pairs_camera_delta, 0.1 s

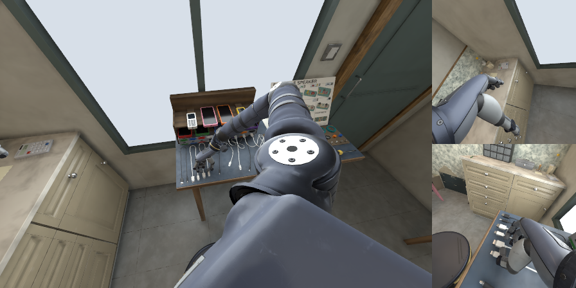R -59 145 761, 3 91 42, -99 10 -13, 8, tips 17 31 106, 18 64 108, 6 43 74, -10 40 66, -21 39 59. L -479 -10 319, 0 65 76, 79 46 -39, 96, tips 15 12 123, 21 -106 124, 4 -106 125, -13 -107 122, -28 -104 102. Base. Head -53 50. Camera 691, 0 -65 -76

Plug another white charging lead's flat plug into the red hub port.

R: position x=-1 y=+1 z=+0 rotation rx=+0.0 ry=+0.0 rz=+0.1 grip=+1 thumb thumb_x=+0 thumb_y=+0 thumb_z=+0 index index_x=+0 index_y=+0 index_z=+0 middle middle_x=+0 middle_y=+0 middle_z=-1 ring ring_x=+0 ring_y=+0 ring_z=+0 little little_x=+0 little_y=+0 little_z=-1 | L: position x=+0 y=+0 z=+0 | base forward=+0 left=+0 turn_left=+0.0
